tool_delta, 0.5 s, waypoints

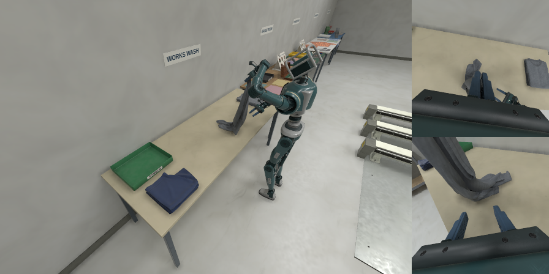R 483 973 1606, -82 50 -29, -33 1 94, 58. L 344 552 1473, -49 75 45, 68 1 73, 4. Base. Camera 1110, -1 62 78, 100 2 0

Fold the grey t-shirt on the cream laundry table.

R499496513501504499500 L500500500500500500502 B500500500
